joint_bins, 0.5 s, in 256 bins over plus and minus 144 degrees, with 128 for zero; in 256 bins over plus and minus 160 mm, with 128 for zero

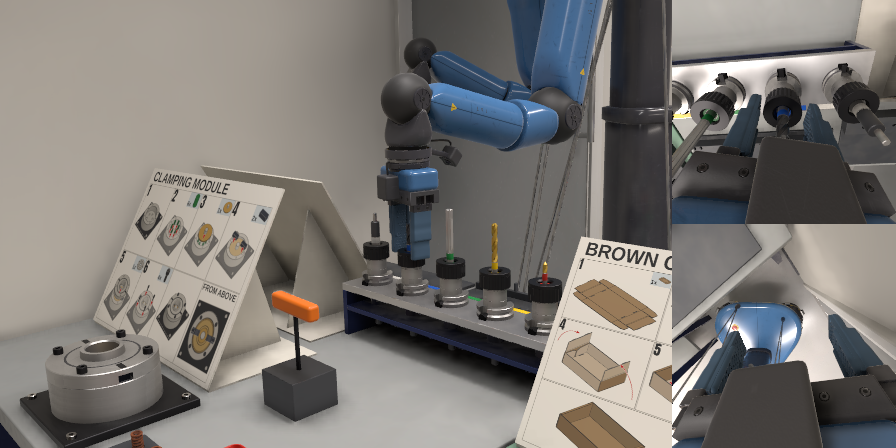R joints -8 -16 136 0 -109 -3, 347 -175 234, 18 3 -98, 20 -98 1, 94. L joints 32 7 98 0 -105 -10, 420 426 158, 0 0 -100, 37 -93 0, 49. Torso joints 784. Base. Camera 557 1497 427, -2 -98 -21, -100 3 -5

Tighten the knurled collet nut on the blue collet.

128 128 128 128 128 128 255 128 128 128 128 128 184 134 128 128 128 128
